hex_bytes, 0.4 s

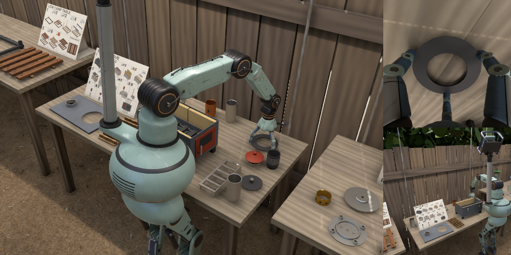R 377 1225 1595, 1 100 0, -60 0 -80, 126, tips 0 -72 148, 60 34 149, -63 35 148. Base. Camera 1902, 0 58 81, 100 0 0

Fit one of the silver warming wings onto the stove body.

7FF8007F480080080000080067A7D69DA8EA7F162291C7E7800800800
